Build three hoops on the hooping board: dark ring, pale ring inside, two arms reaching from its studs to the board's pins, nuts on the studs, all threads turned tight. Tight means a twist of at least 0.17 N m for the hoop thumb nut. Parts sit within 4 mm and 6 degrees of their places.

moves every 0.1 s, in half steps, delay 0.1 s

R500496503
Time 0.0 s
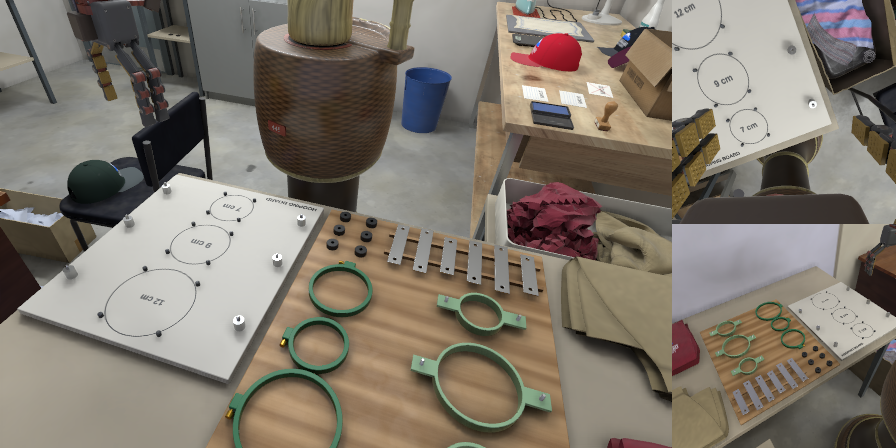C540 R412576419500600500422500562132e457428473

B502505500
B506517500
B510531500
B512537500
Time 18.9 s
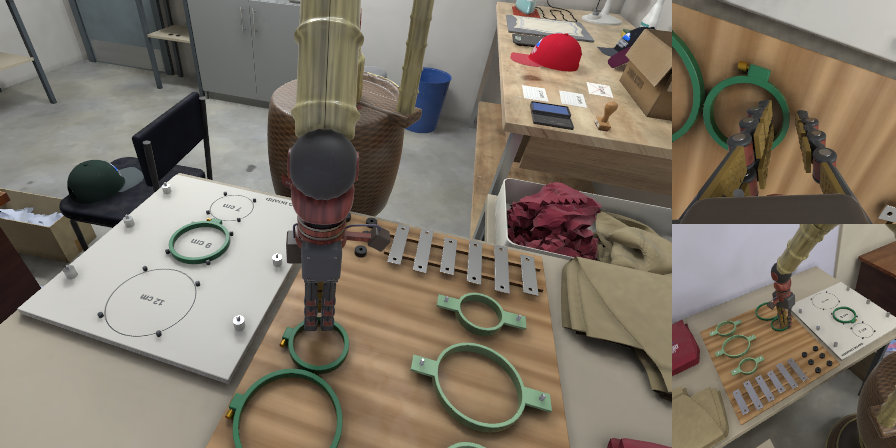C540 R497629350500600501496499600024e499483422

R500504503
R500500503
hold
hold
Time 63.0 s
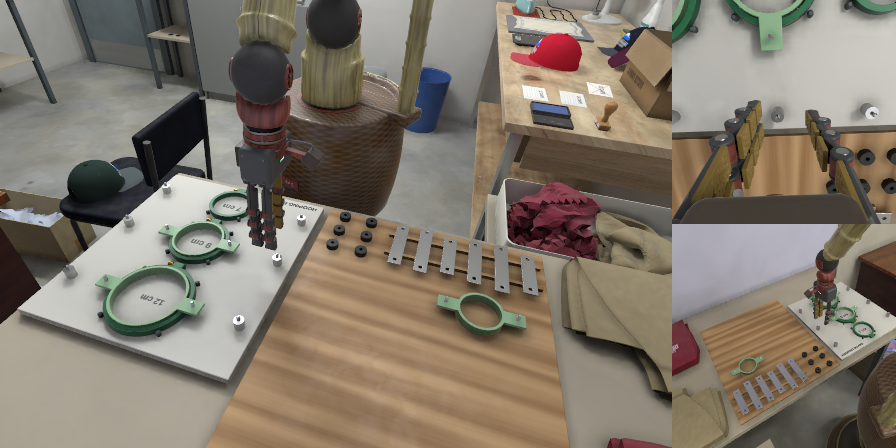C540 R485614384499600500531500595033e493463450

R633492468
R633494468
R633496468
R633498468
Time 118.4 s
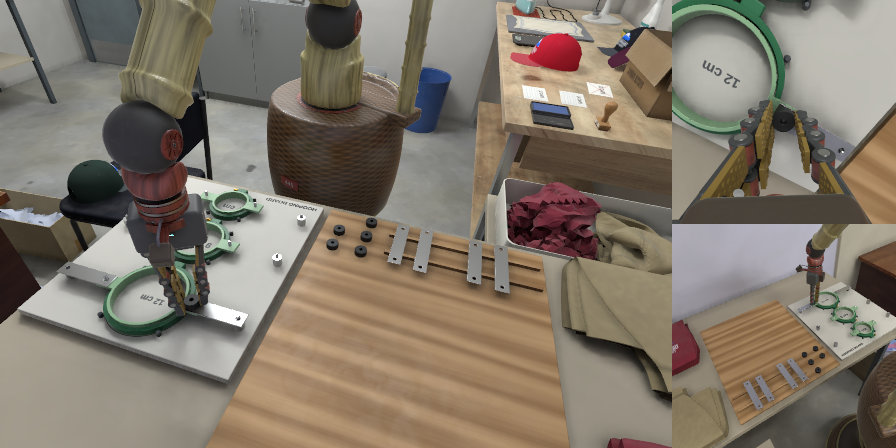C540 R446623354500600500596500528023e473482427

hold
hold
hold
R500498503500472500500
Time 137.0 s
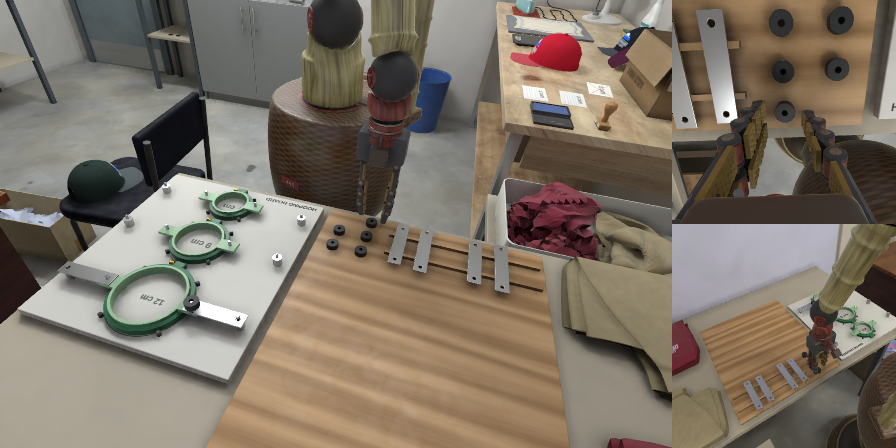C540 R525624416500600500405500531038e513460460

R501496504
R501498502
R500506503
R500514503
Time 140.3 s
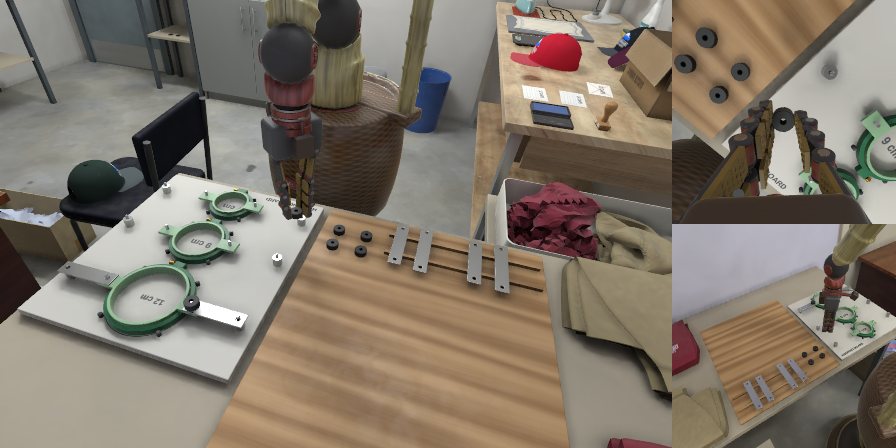C540 R476611396502600500427501432022e490458458

R373492450500422503500
R373494452500422503500
R373496452498422504500
R373498452498422504500
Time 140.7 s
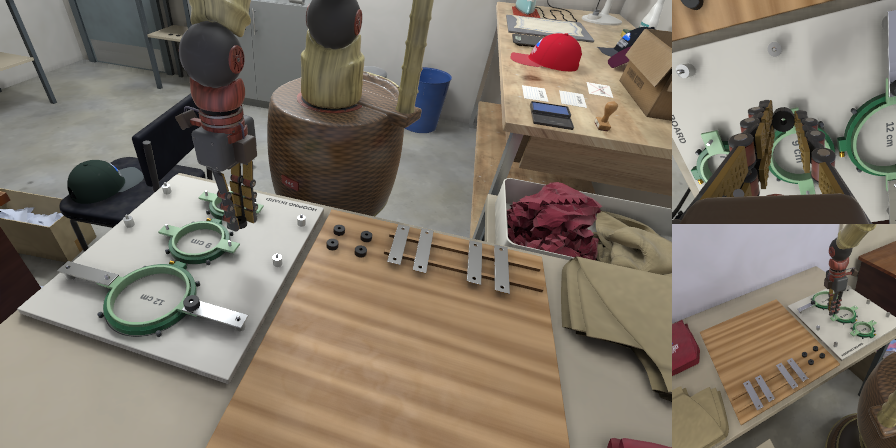C540 R451610386501600500471501404022e478463451

R374502451500422503500
R374504451500422503500
R374508451500422503500
R375510453497424502500
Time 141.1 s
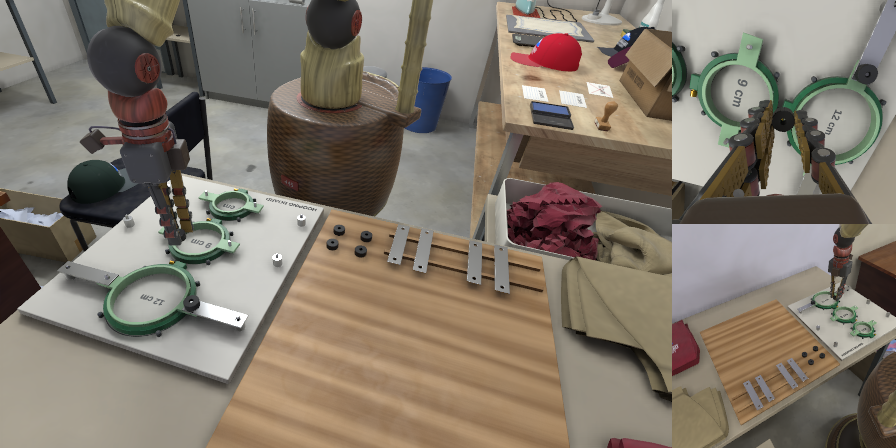C540 R429611377501600501518501402022e465472443

R385518458498428501500
R401526464498438501500
R437534475500460503500
R469536488498480504500
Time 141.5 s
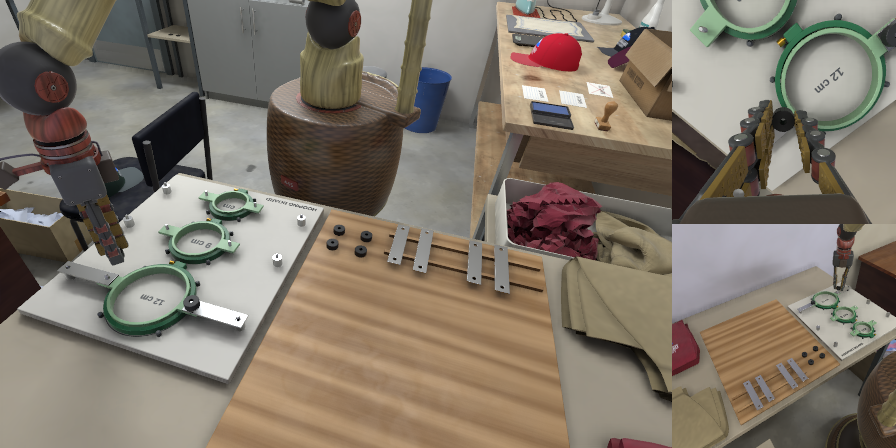C540 R406616367501600501561500421022e454483436

R494526499
R501510504498498501500
hold
hold
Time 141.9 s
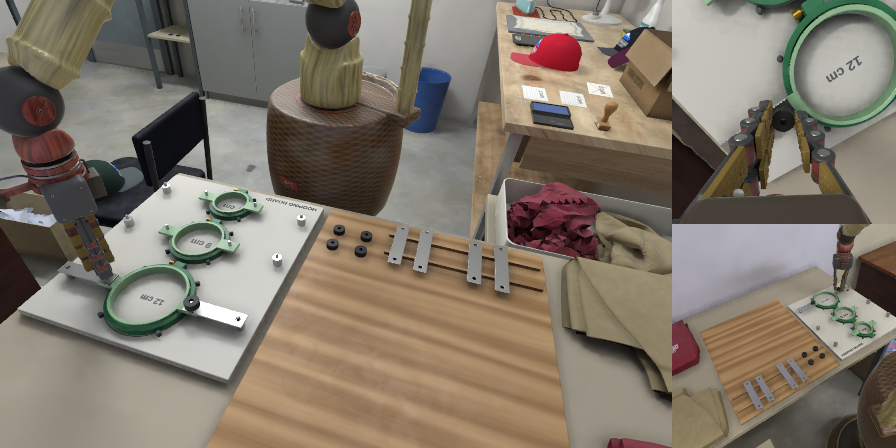C540 R406620367500600500564500423022e453484435

hold
hold
R500500500
R502504499
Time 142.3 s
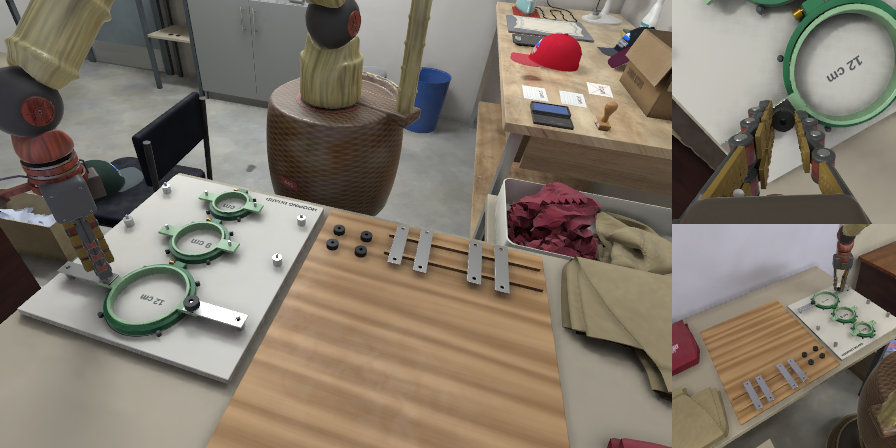C540 R405620367500600500564500423022e453485435

R503506500
R501504502
R500502503
hold
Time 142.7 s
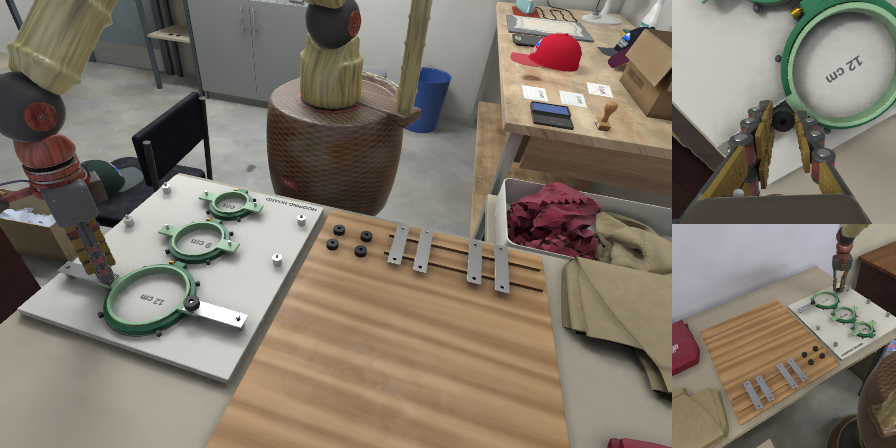C540 R406621367500600500564500423022e453486434

hold
hold
hold
R500498500
R500500500
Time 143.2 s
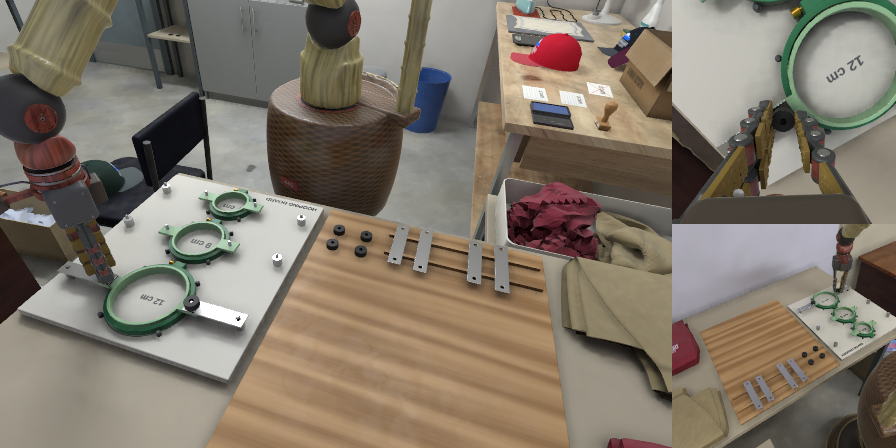C540 R406622367500600500564500423022e453486434

R500500500
R498500501
hold
R500500503500508500500
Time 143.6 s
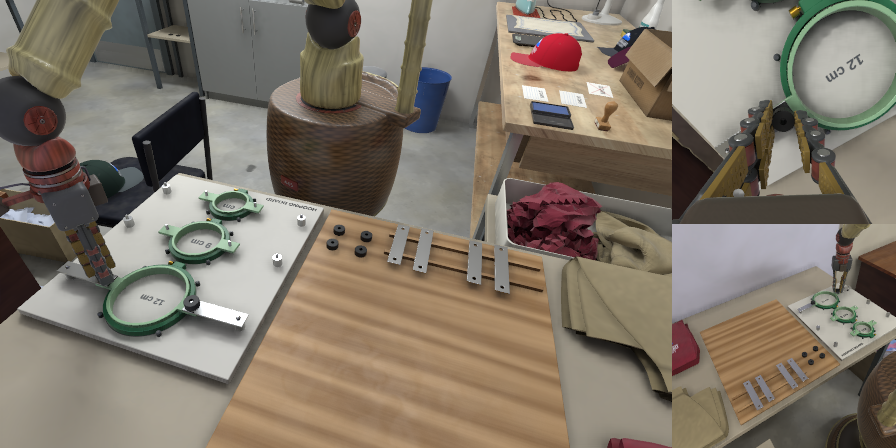C540 R406623366500600500564500423022e452487434

R500498503500550500500
R500498503500596500500
R500498503499624498500
R501498504498628501500
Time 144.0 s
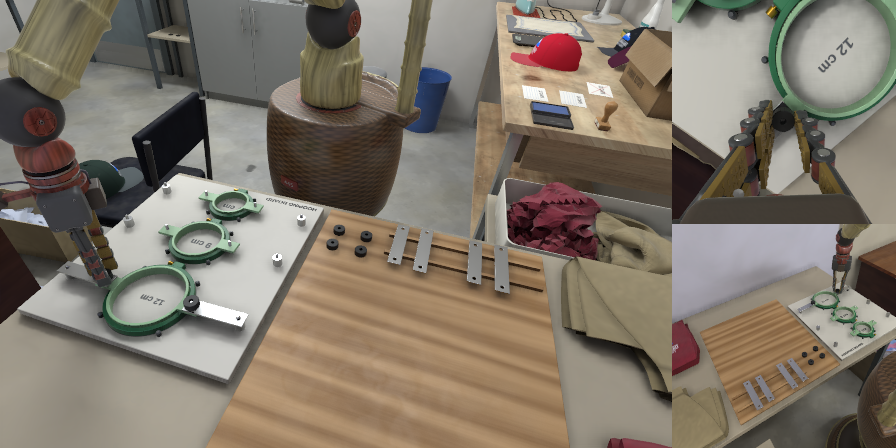C540 R405623366500600500526500403022e452487433

R501498504500630500500
R501498504500630500500
R498498504499630498500
R498498504497628500500
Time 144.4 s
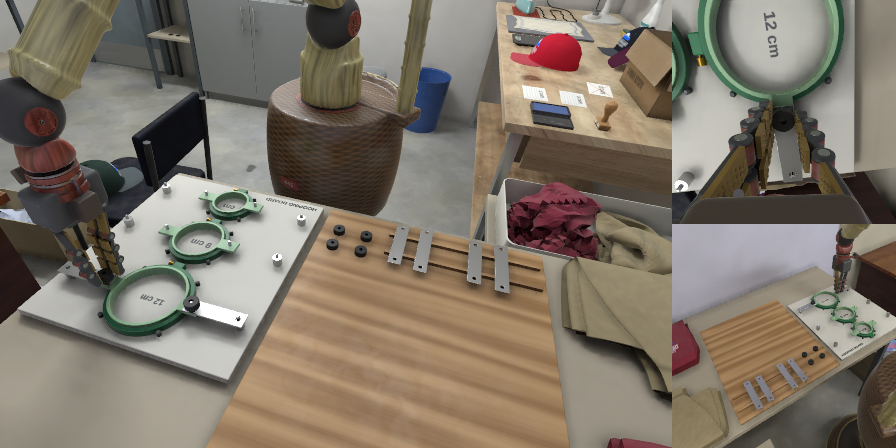C540 R405623366500600500432500427022e452487434

R500498503499630498500
R501496504500630500500
R501496504500630500500
R501496504498628501500
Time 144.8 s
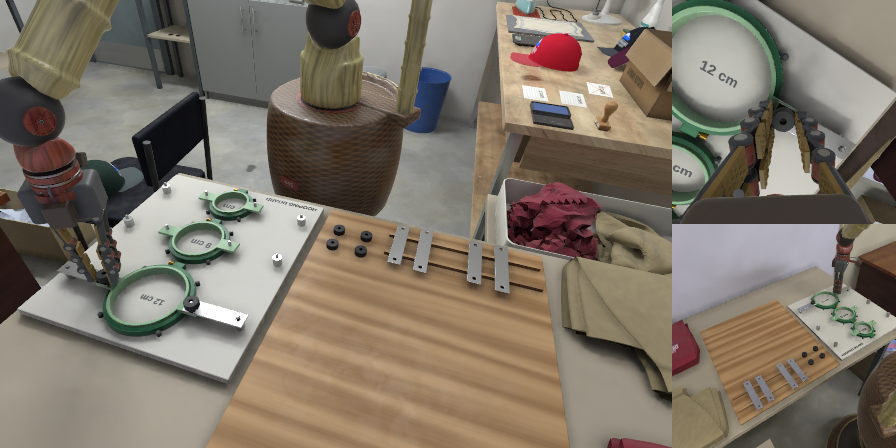C540 R405623367500600500400500496022e452487434

R501496502499630498500
R501496502499630498500
R501496502500630500500
R501496502500628500500
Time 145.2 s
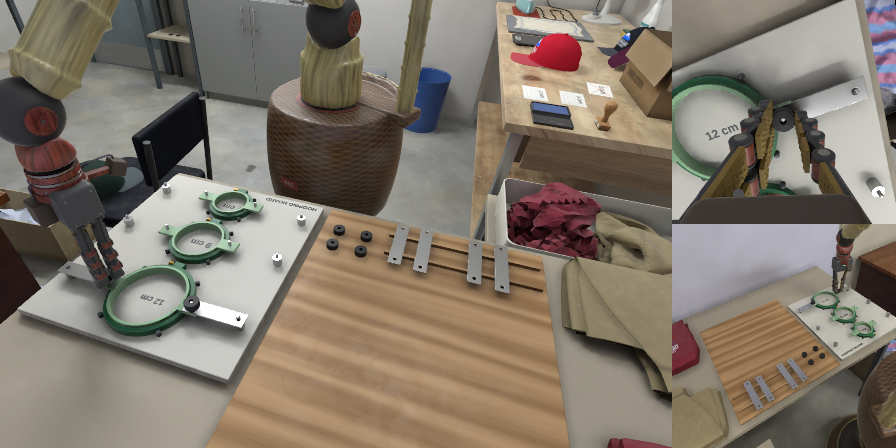C540 R406623367500600500443500582022e453487434

R501496502497628500500
R500496503497630500500
R500496503499630498500
R501496502499630498500
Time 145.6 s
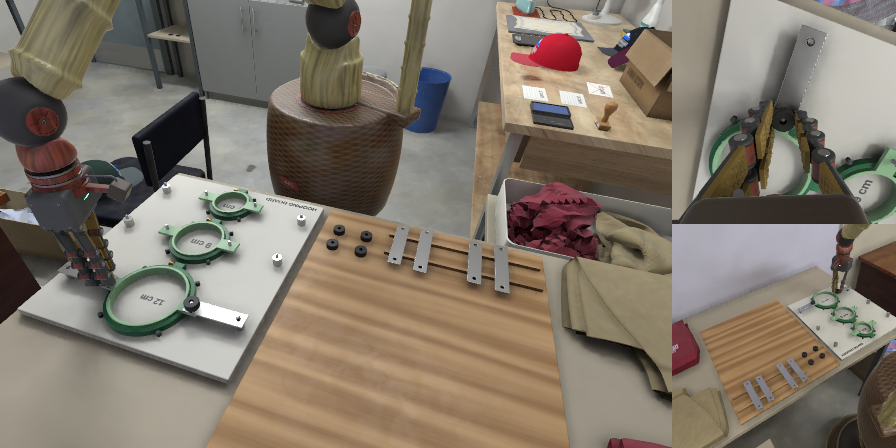C540 R406623366500600500528500596022e453487434

R501496502500630500500
R501496502500630500500
R500496503498630501500
R500496503498620501500
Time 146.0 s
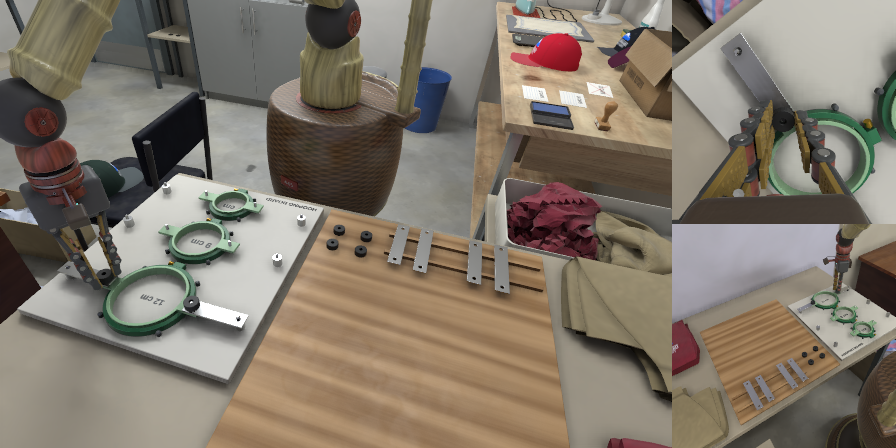C540 R406623366500600500593500537022e453487434

R500496503500580500500
R500496503500534500500
hold
hold
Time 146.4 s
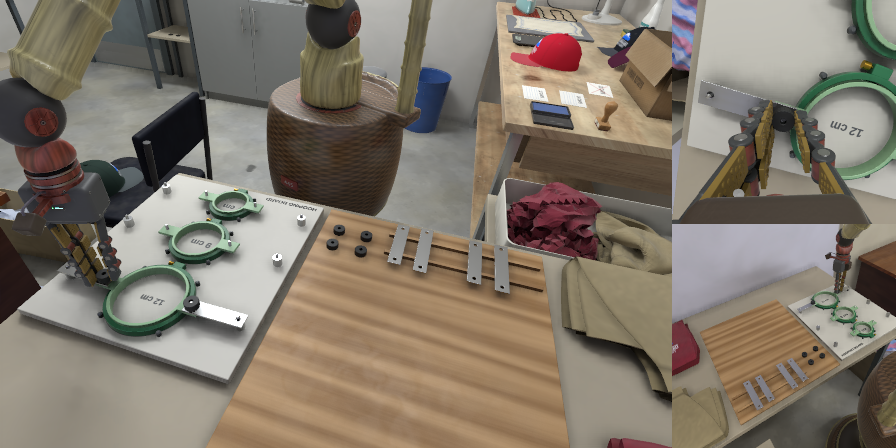C540 R406623366500600500600500503022e453487434

R500496503500500500510
hold
hold
hold
hold
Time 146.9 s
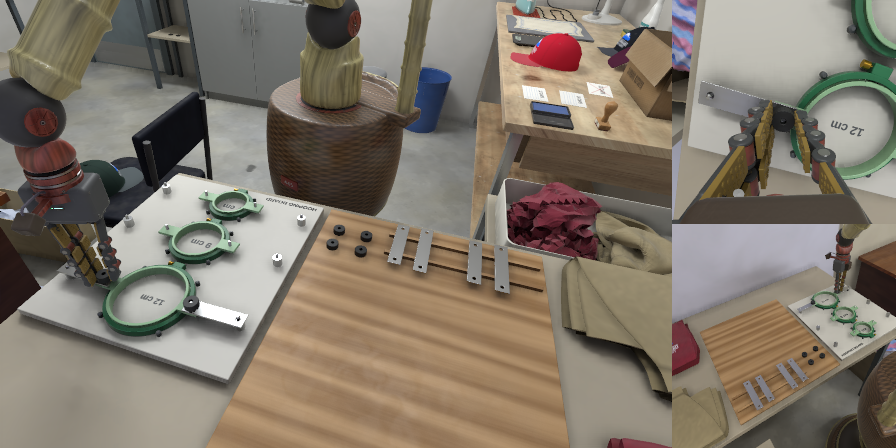C540 R406623366500600500600500503030e453487434

hold
R501498502500492500500
R501498504500450500500
R501496504500404500500
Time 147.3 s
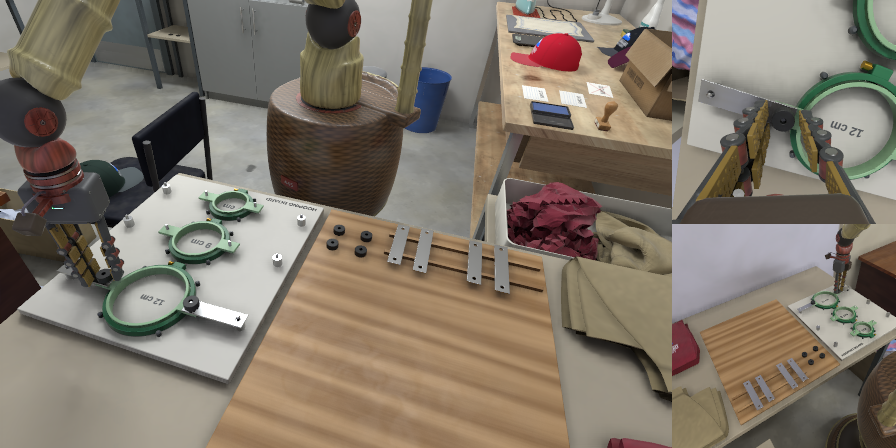C540 R406623366500600500599500515033e453487434

R499496506500378500500
R500496503500372500500
R500498503500370500500
R500496503500370500500
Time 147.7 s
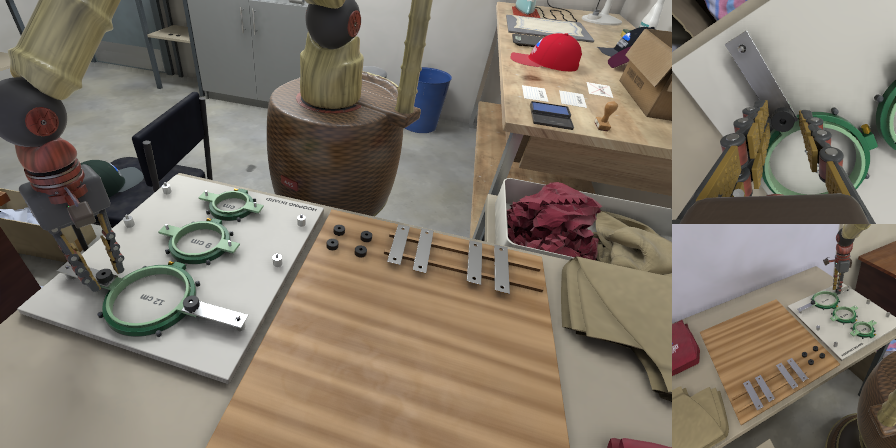C540 R406623366500600500553500585033e453487434

R498496504500370500500
R498496504500370500500
R500496503500370500500
R500496503500370500500
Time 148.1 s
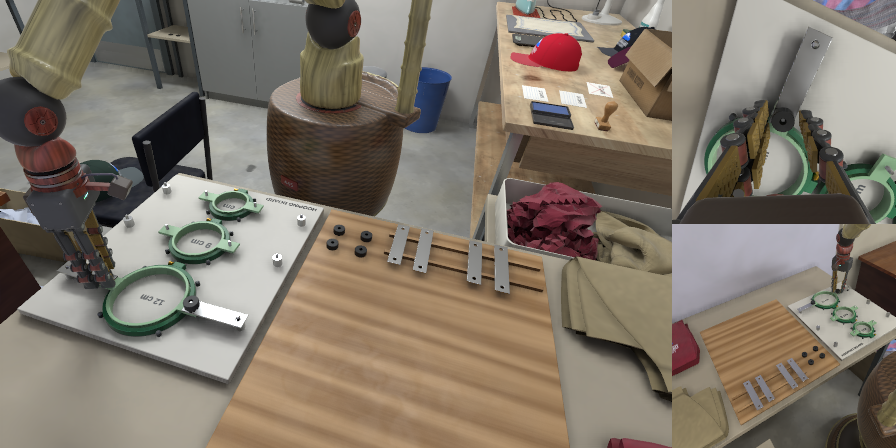C540 R406623367500600500456500590033e452487434

R500496503500370500500
R500498503500372500500
R498498501500372500500
R500496500500370500500
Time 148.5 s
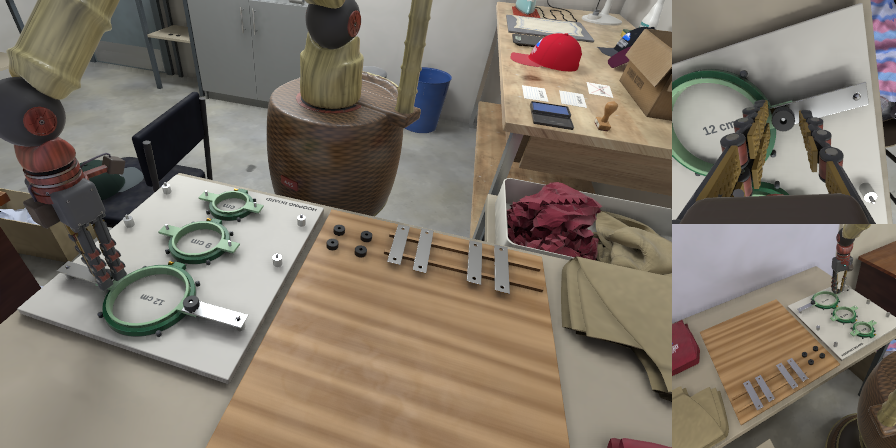C540 R405623366501600500406501533033e452487434

R500496500498370501500
R501496502498370501500
R500496503501370502500
R500496503501370502500
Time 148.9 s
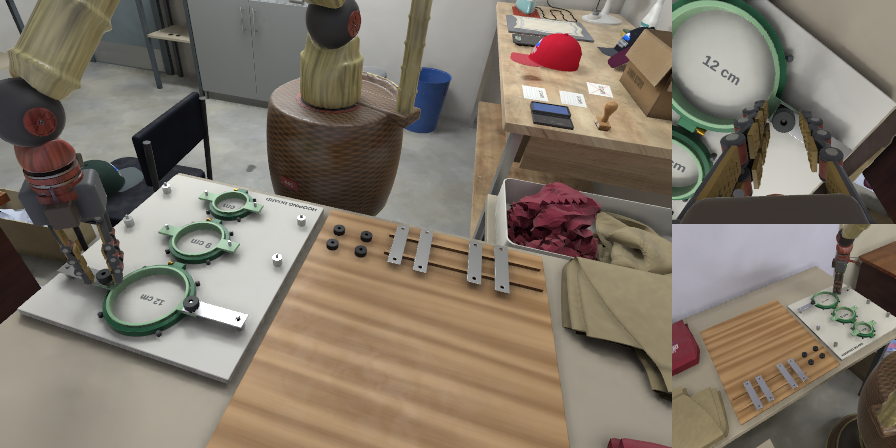C540 R405623366500600500416500446033e452487434

R501496502500370500500
R501496502500372500500
R500496503500372500500
R501496502500370500500
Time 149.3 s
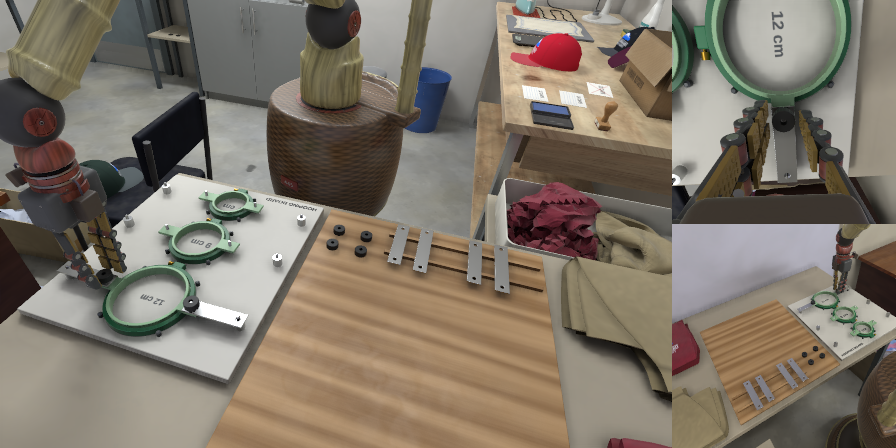C540 R406623366500600500500500400033e453487434

R501498504500370500500
R502496503498378501500
R501496504498420501500
R500496503500466500500
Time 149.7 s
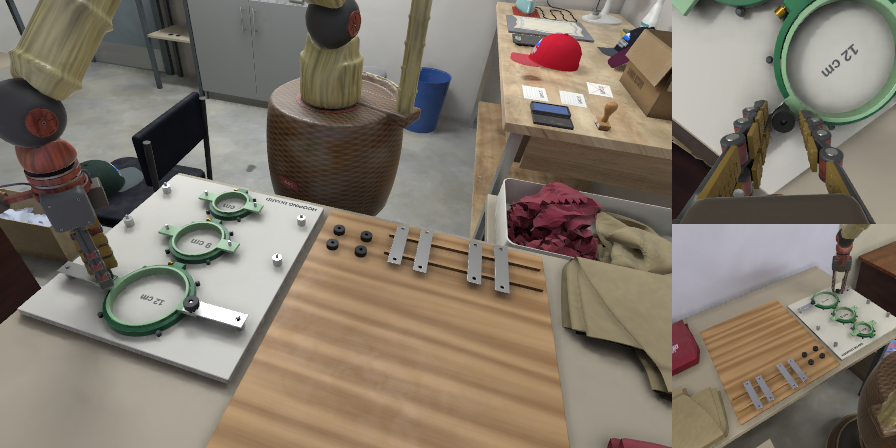C540 R406623366500600500562500422033e453487434

hold
hold
hold
R500494503500500500485
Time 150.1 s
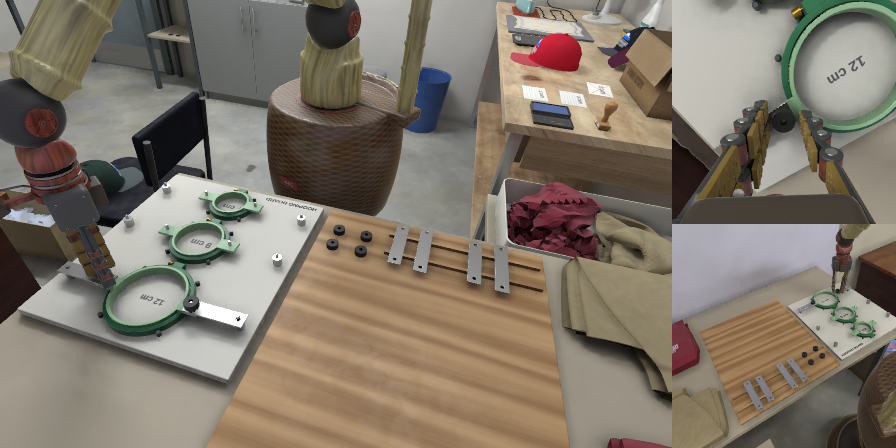C540 R406623366500600500564500423033e453487434

hold
R501496502
hold
hold
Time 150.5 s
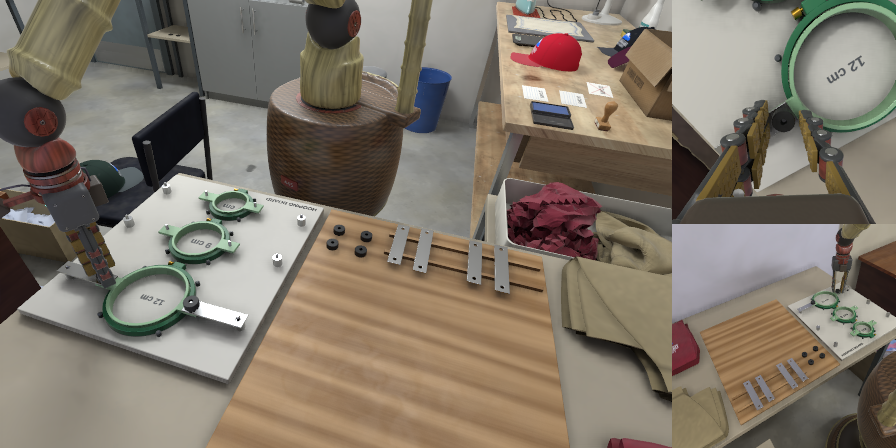C540 R406623366500600500564500424025e453487434

Re490498490
hold
hold
R500496503500528500494
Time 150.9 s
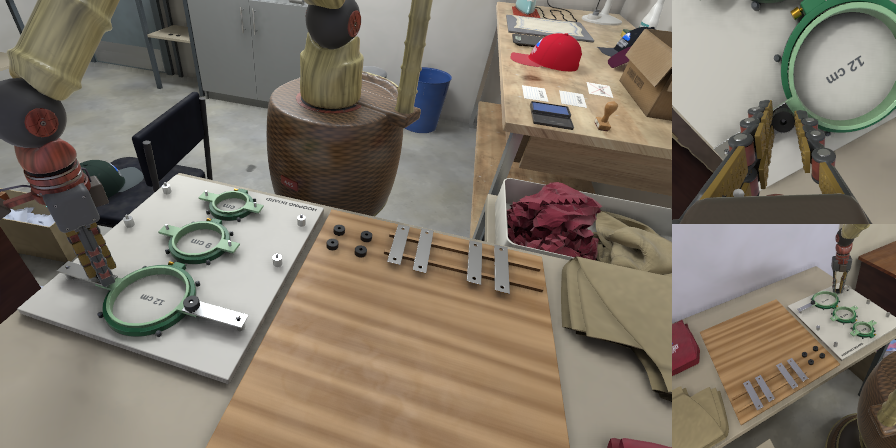C540 R406623366500600500564500424023e452486433

R500496503497576500500
R500496503497612500500
R498496504500626500500
R498496504500630500500
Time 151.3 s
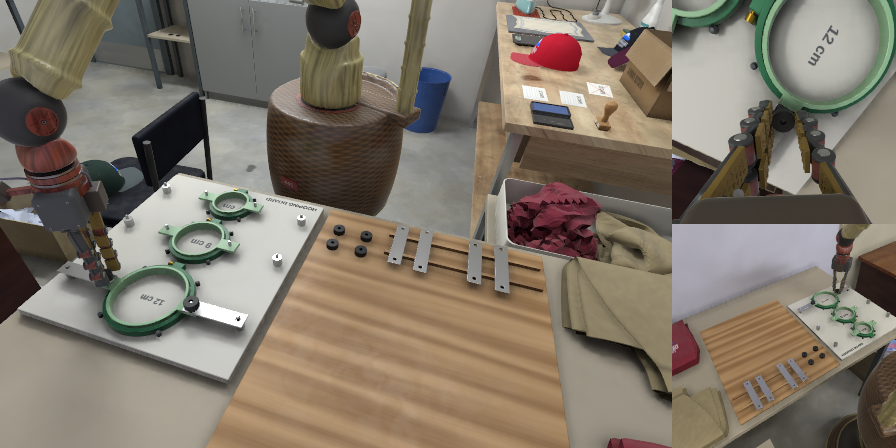C540 R406623366500600500505500400023e452486433

R500496503500630500500
R500496503499630498500
R500496503499630498500
R500496503499630498500
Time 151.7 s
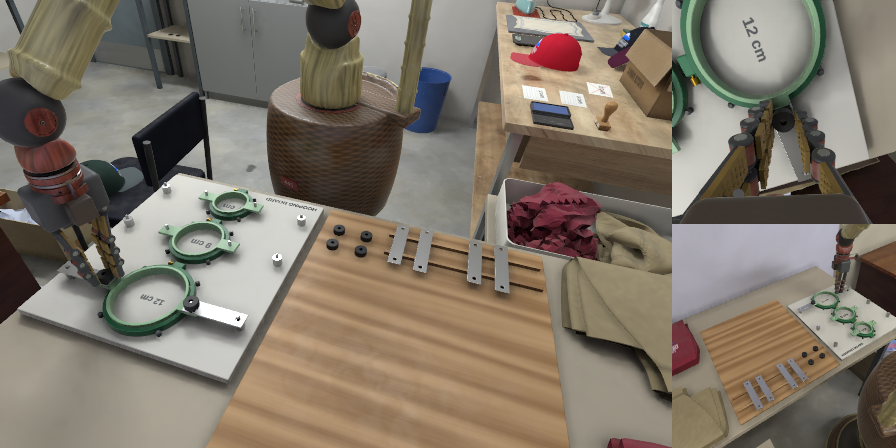C540 R405623366500600500418500443023e452487434

R500496503500630500500
R500496503500630500500
R501496504500628500500
R501496504500628500500
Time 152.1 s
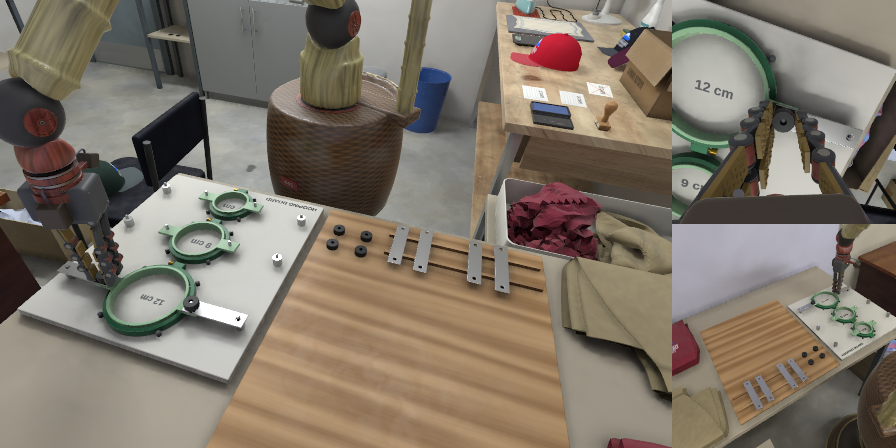C540 R405623366500600500404500528023e452487433

R501496504500630500500
R500496503498630501500
R500496503498630501500
R501496502497630500500
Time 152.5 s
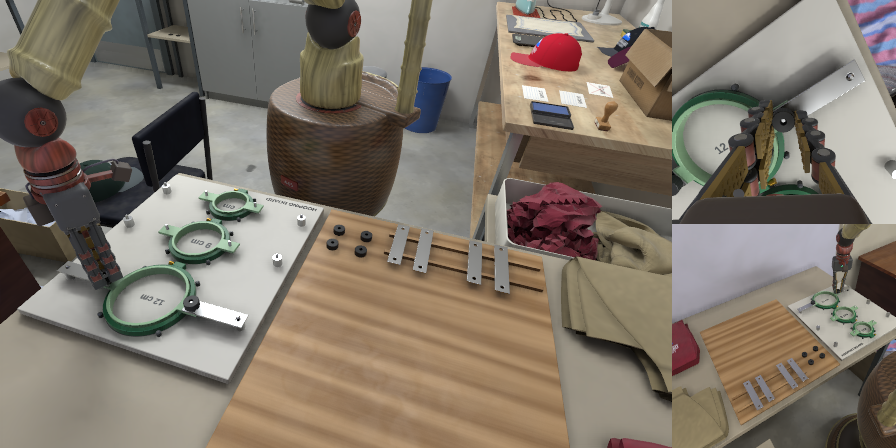C540 R405623367500600500462500593023e452487434

R501496502499630498500
R501496502499630498500
R500496503499630498500
R501496504500630500500
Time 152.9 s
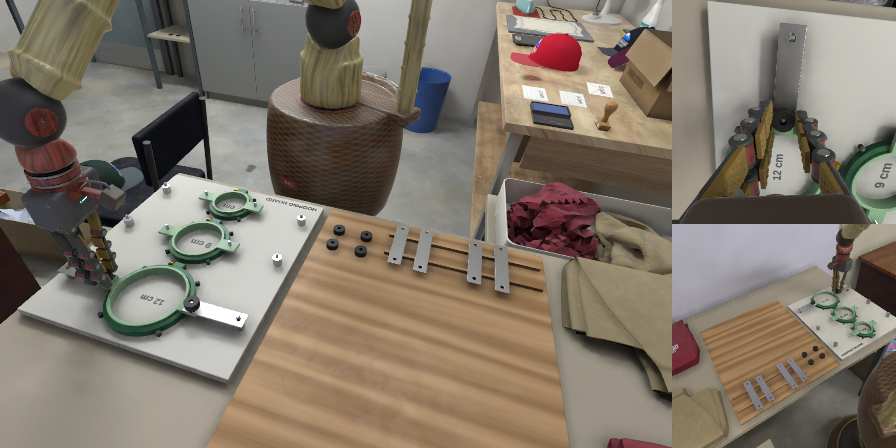C540 R406623366500600500549500587023e452487434

R500496503500628500500
R501496502498628501500
R501496502498630501500
R501496502500604500500
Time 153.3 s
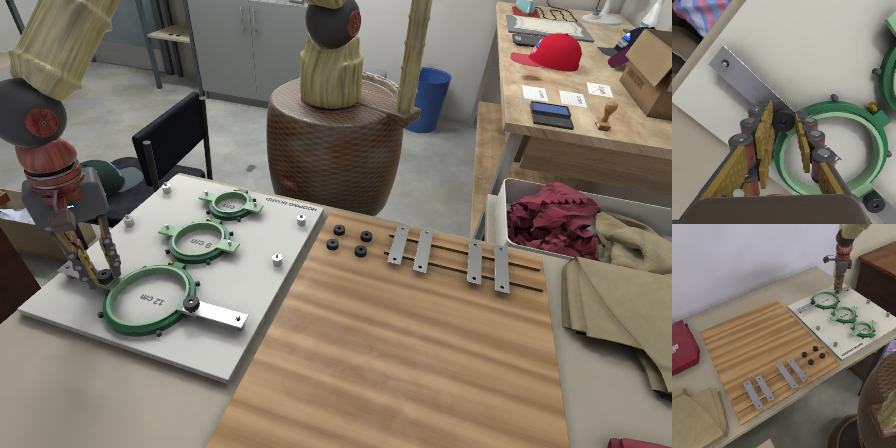C540 R406623366500600500599500517023e453487434

R501496502499556498500
hold
hold
R500496503500500500510
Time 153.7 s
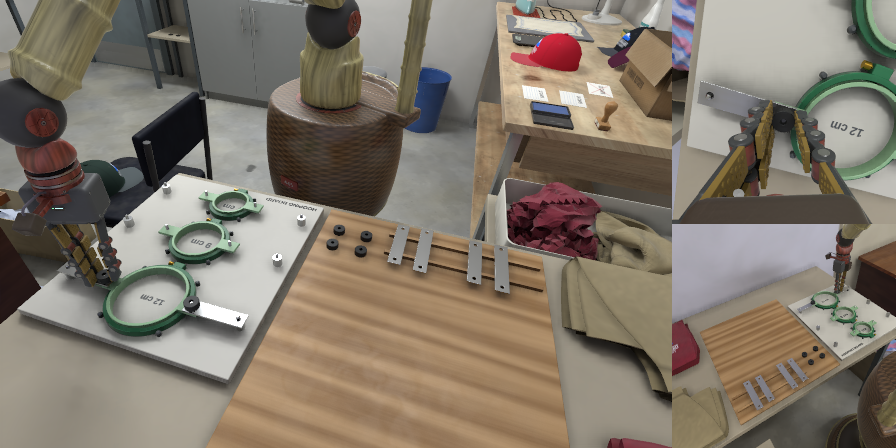C540 R406623366500600500600500503023e453487434

Re494502489
hold
hold
hold
hold
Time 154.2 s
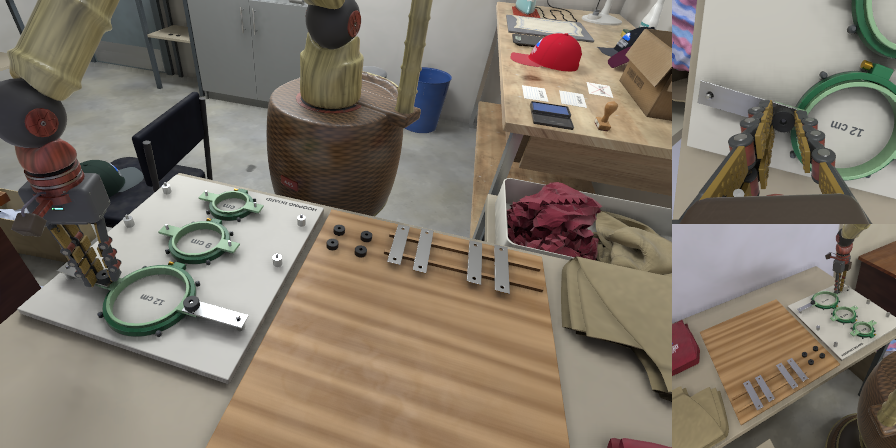C540 R406623366500600500600500503026e452486433

hold
hold
R500496503500492500500
R500496503500450500500
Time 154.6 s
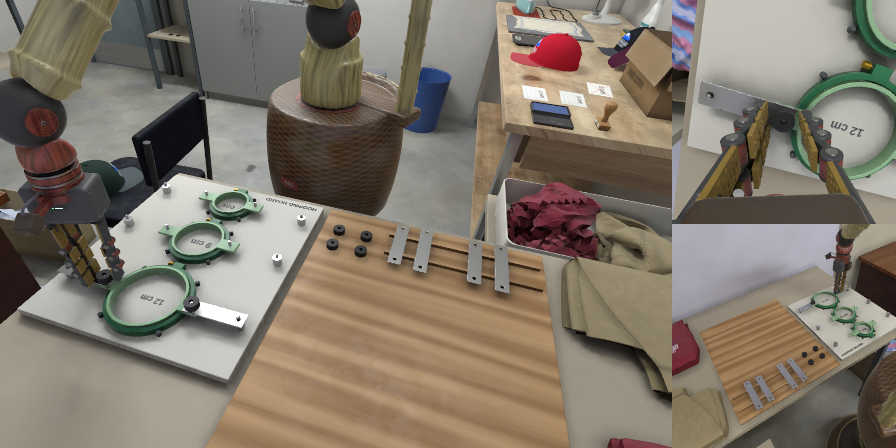C540 R406623366500600500600500505033e452486433

R501496504500404500500
R501498504500376500500
R501496504500370500500
R500496503500370500500
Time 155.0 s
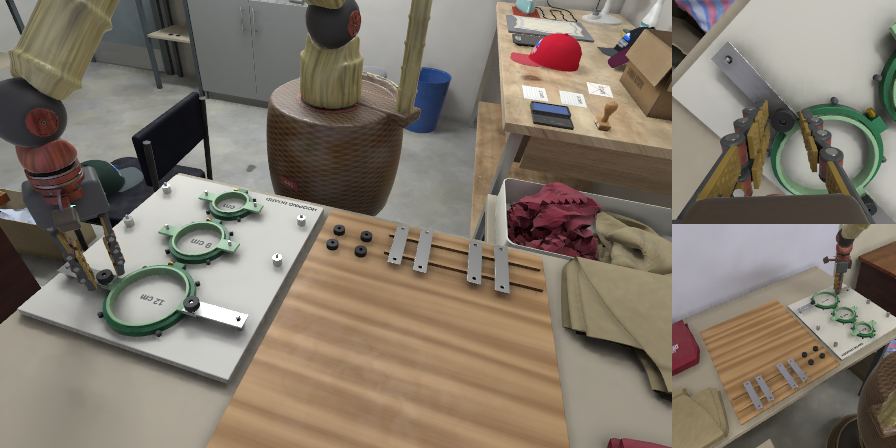C540 R406623366500600500561500579033e452486433

R498496504500372500500
R498498504500372500500
R500498503500370500500
R500496503500370500500
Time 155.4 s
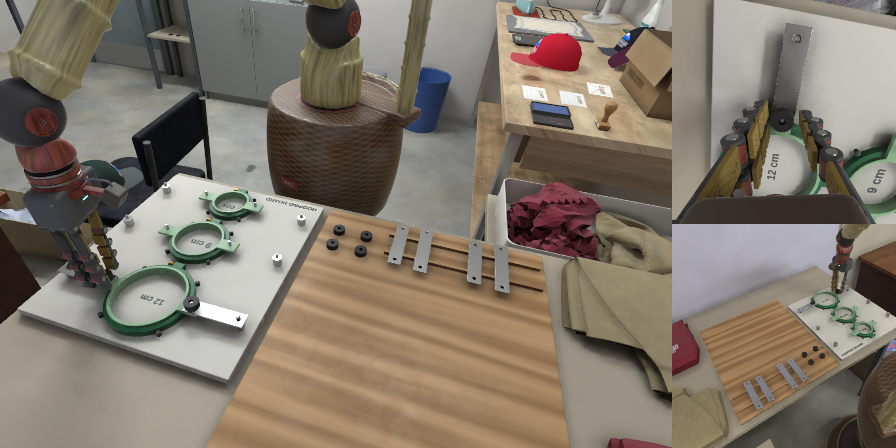C540 R406623367500600500488500599033e452486434

R500496503500370500500
R498496501500370500500
R498498501500370500500
R500498503500372500500
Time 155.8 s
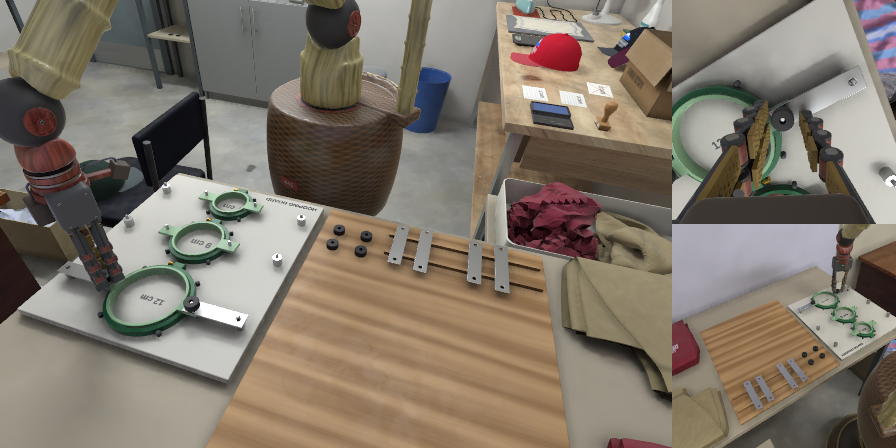C540 R405623366500600500415500552033e452487433

R500496503498372501500
R501494502498370501500
R501496502501370502500
R501498502501370502500
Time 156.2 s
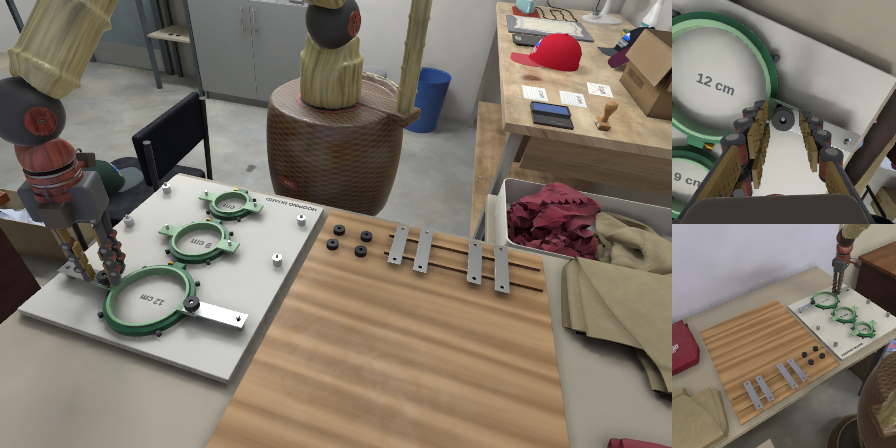C540 R405623366500600500406500466033e452486434

R501498502500370500500
R500496503500370500500
R500496503500372500500
R500496503500372500500
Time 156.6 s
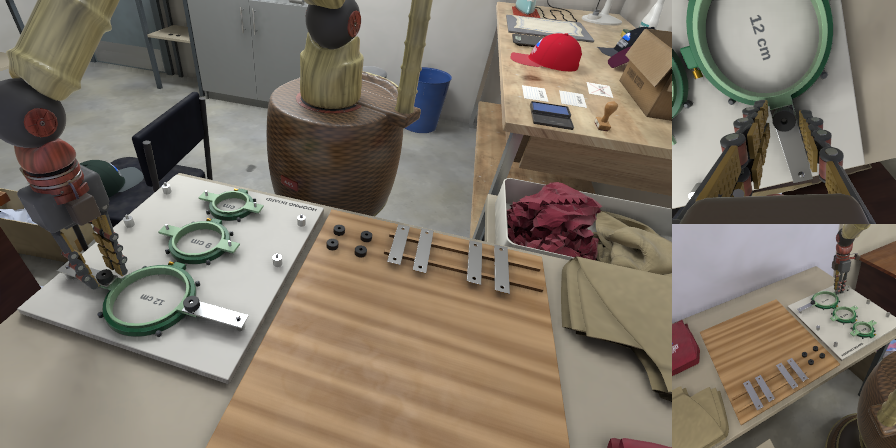C540 R406623366500600500478500402033e452487433

R501496502500370500500
R501496502500370500500
R501496502498378501500
R500496503498420501500
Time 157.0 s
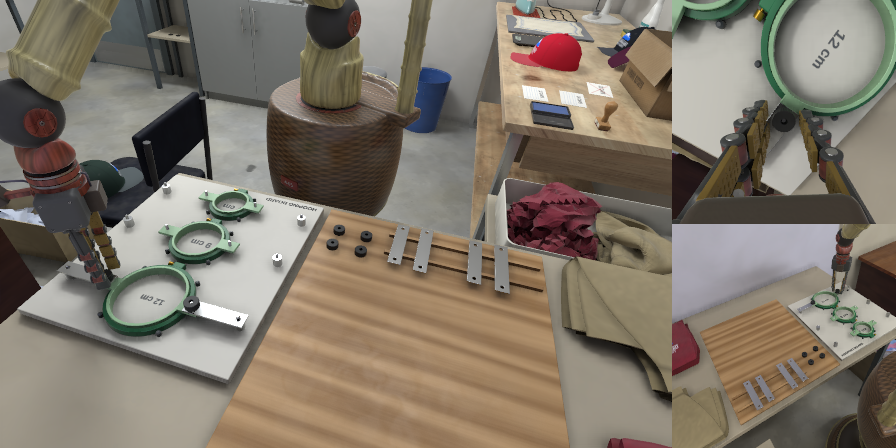C540 R406623366500600500552500415033e452487433

hold
hold
R500498503500500500500
hold
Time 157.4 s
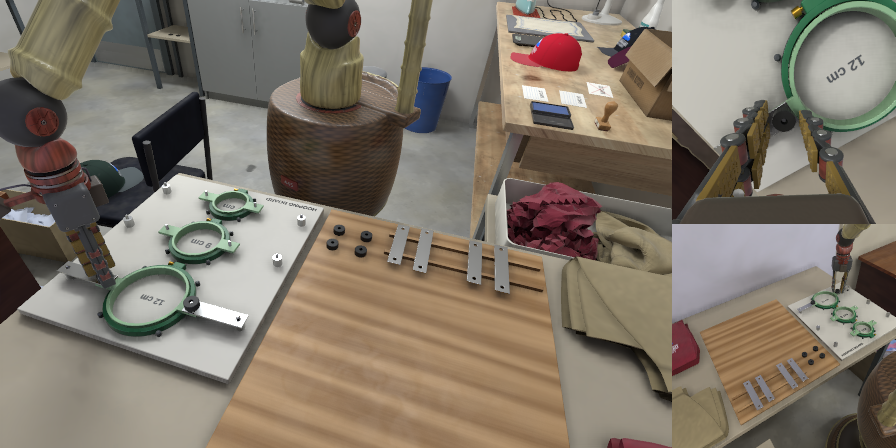C540 R406623366500600500564500423033e452487434

hold
R501496502500500500485
hold
hold
hold
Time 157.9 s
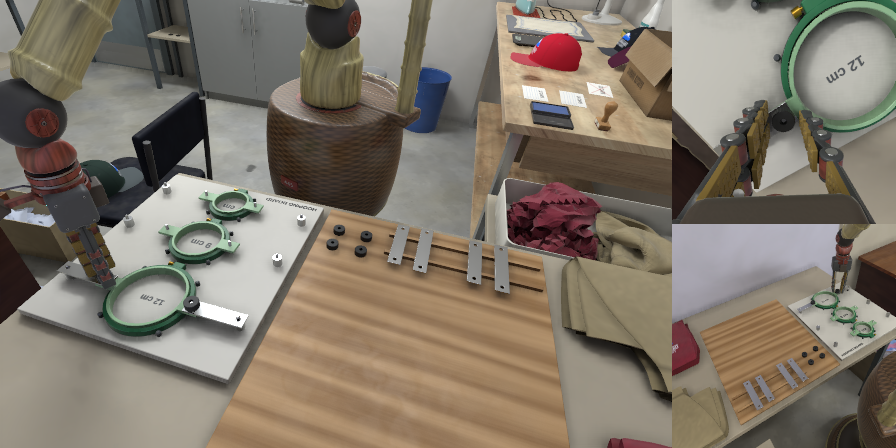C540 R406623366500600500564500424026e453487433

hold
hold
hold
R501496504500500500494
R501496504500528500500
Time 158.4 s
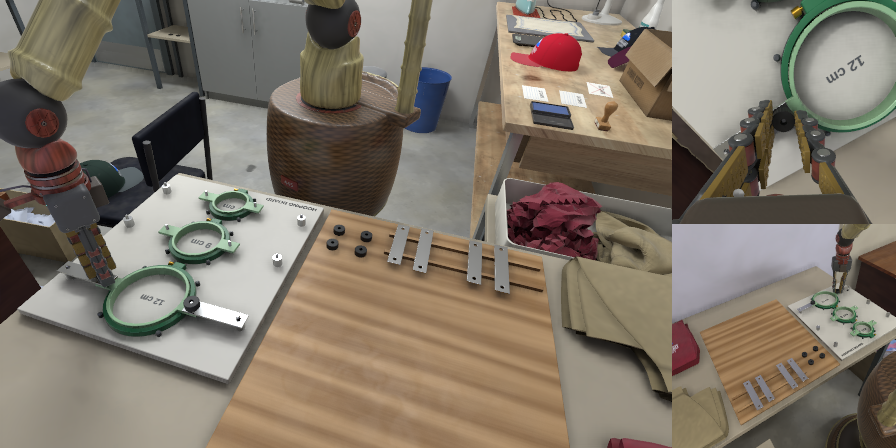C540 R406623366500600500564500423023e453487433

R500496503500574500500
R498496501499612498500
R498496501499628498500
R498496504500630500500
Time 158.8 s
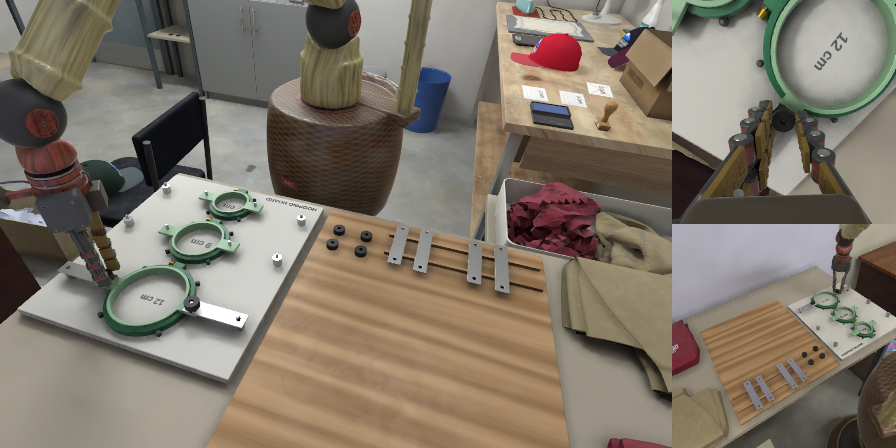C540 R406623366500600500504500400022e452487433

R498496504500630500500
R500496503500630500500
R500496503500630500500
R500496503500630500500
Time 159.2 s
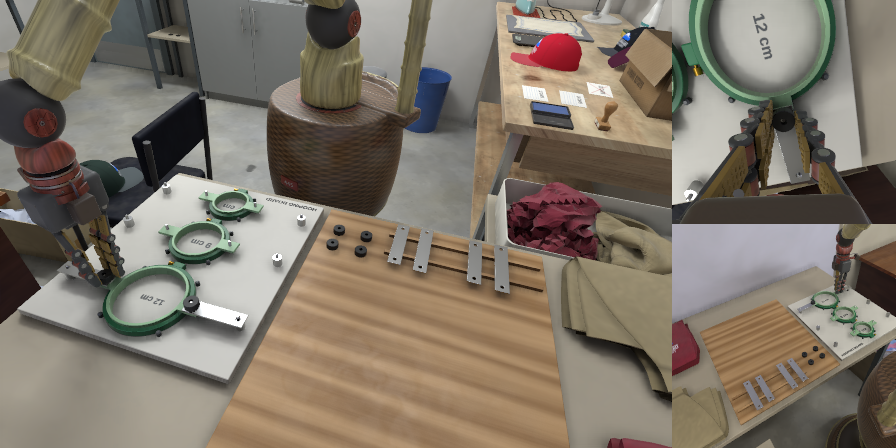C540 R405623366500600500432500426022e452487433

R500496503500628500500
R500496503498628501500
R501496504498630501500
R501496504499630498500
